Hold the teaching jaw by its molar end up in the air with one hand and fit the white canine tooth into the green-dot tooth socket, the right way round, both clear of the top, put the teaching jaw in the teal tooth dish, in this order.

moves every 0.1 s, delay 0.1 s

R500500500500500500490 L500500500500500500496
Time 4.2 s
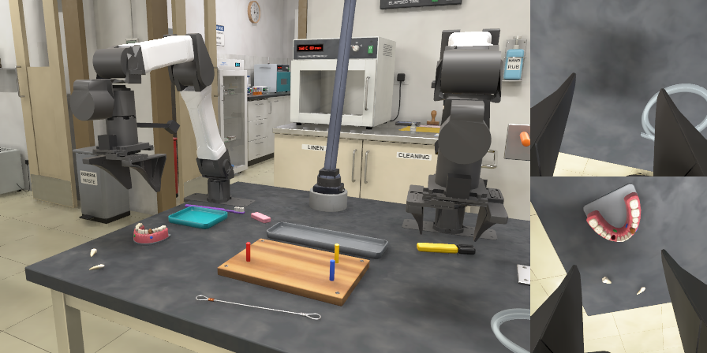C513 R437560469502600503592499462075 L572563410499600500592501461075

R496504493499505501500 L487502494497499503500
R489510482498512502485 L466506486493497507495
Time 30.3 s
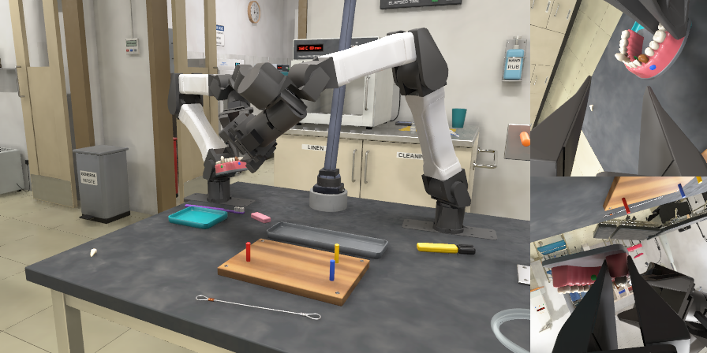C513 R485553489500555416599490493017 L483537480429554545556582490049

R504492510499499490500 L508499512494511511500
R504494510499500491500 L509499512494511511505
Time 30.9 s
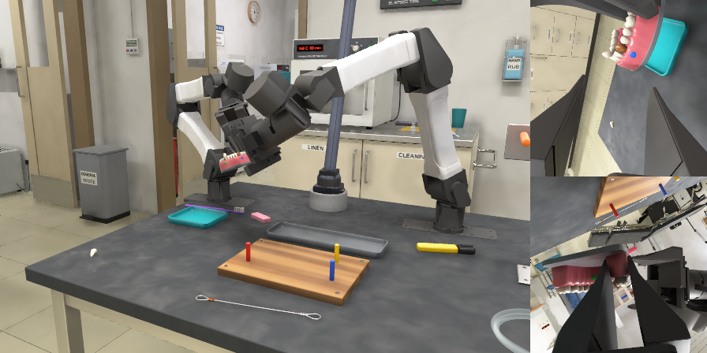C513 R487551494510554417597476496017 L486540485428546553538589474059

R504494507 L507500512497508509500
R502495503499500496500 L505498508
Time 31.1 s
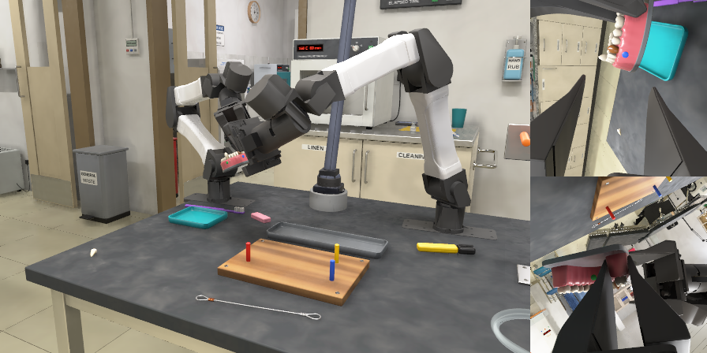C513 R488551496513554417596471496017 L487541487429543556531590470059

hold
R501496500
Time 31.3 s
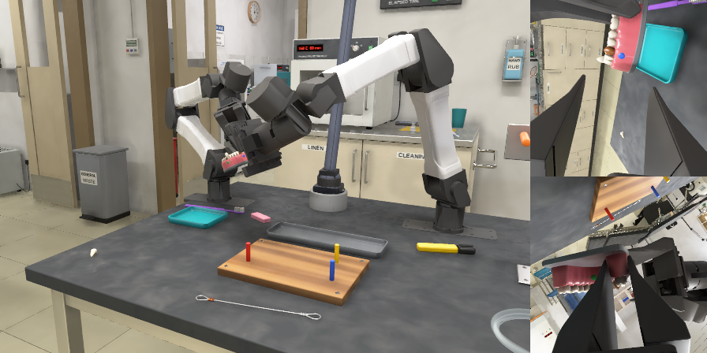C513 R488551497514554417595470496017 L488541488429542556529590469059

L501497505500502502500
L492503508501501501500
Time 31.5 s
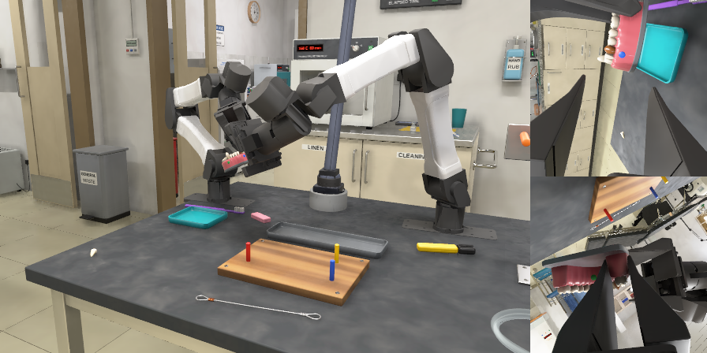C513 R488551497514554417595470496017 L488541488429542556529590469059

L482509512503501500500
L477513515504500500500
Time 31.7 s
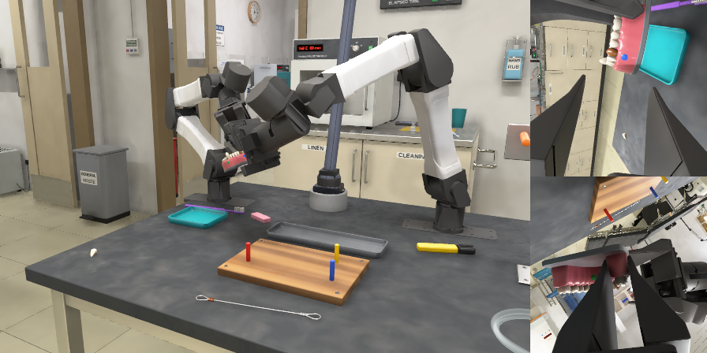C513 R488551497514554417595470496017 L487541489429542557529591469059

L477515516504500500500
L480511515
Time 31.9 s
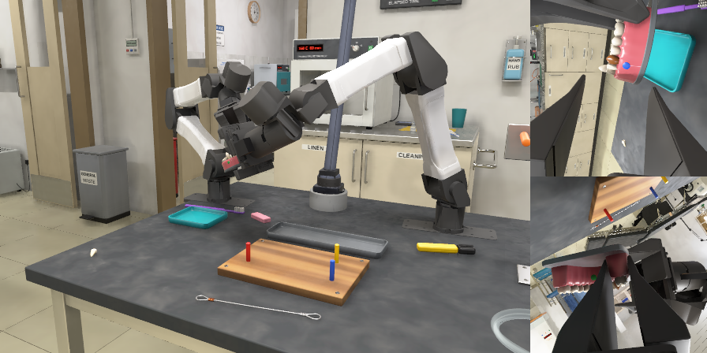C513 R488551497514554417595470496017 L483544492429540558529591472059

L483508513
L484507511
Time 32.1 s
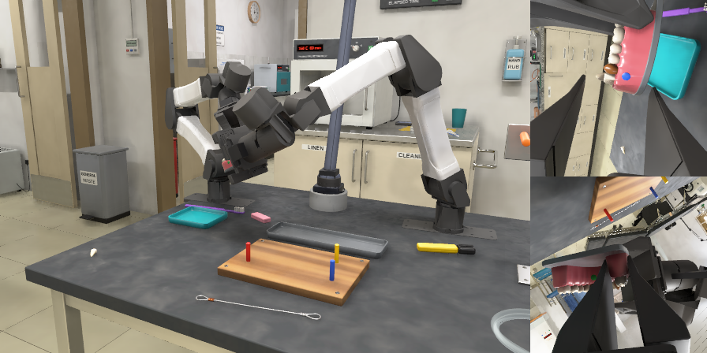C513 R488551497514554417595470496017 L480545494429539559529592473059

L485506509
L488505506
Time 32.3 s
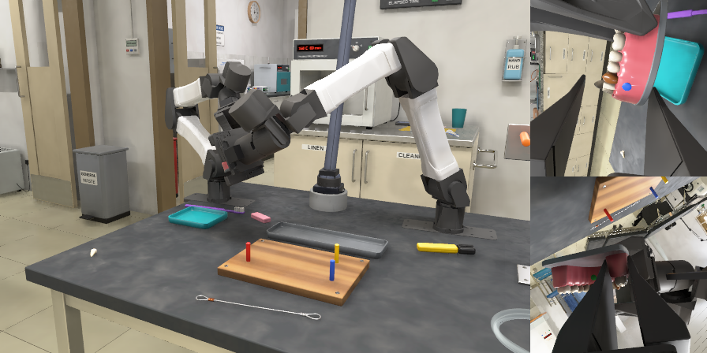C513 R488551497514554417595470496017 L478546496429539559529592473059

hold
L495501501
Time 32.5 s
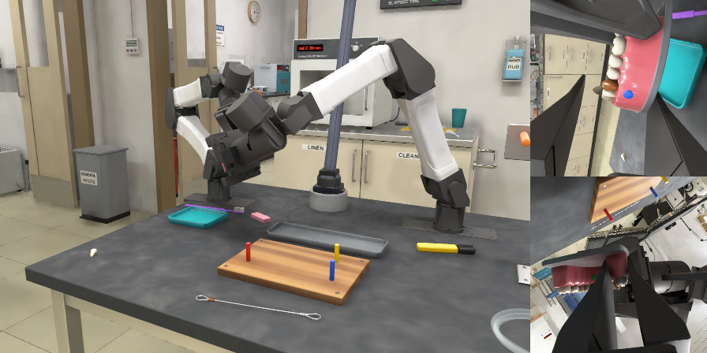C513 R488551497514554417595470496017 L477547497430539559529592473059

hold
L496500501
L498497502
L501494502
L502493502501499501500
L503493502
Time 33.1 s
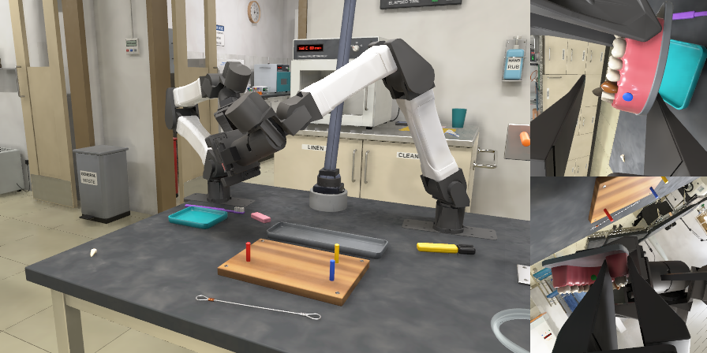C513 R488551497514554417595470496017 L477547497430539559529592473059

hold
L502493502500500501500
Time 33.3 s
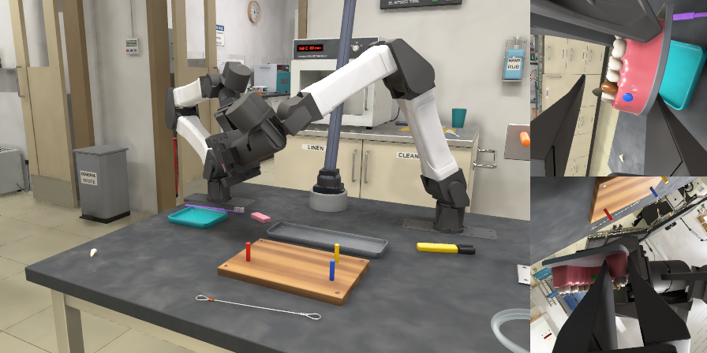C513 R488551497514554417595470496017 L477547497429539559529592474059

hold
hold
L502493502500500501483
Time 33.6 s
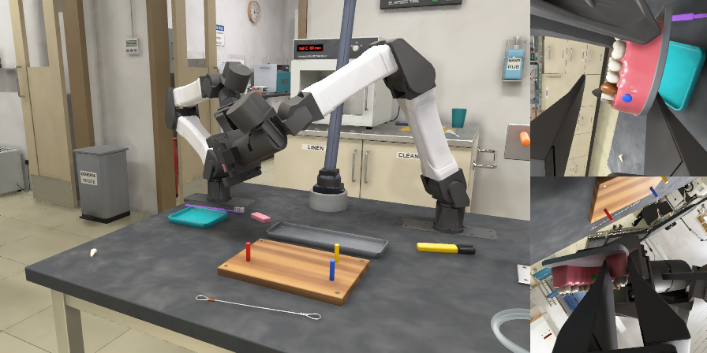C513 R488551497514554417595470496017 L477547498429539559529592474059

hold
hold
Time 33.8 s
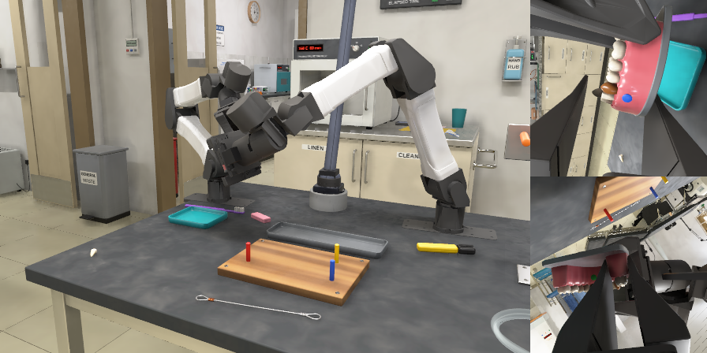C513 R488551497514554417595470496017 L477547498429539559529592474044

hold
L501494502500500501487
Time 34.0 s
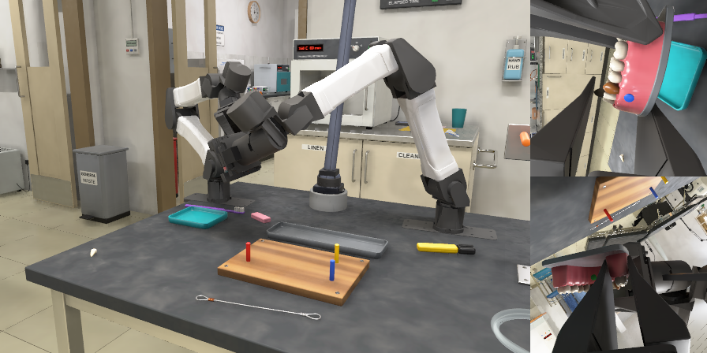C513 R488551497514554417595470496017 L477547498429539559529592474042

hold
hold
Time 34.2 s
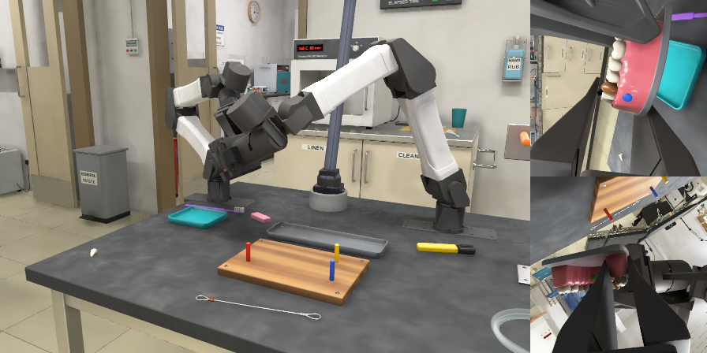C513 R488550497514554417595470496017 L477547497429540558530592474032

hold
hold
L502492503500501502507
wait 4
L502492503500501502520
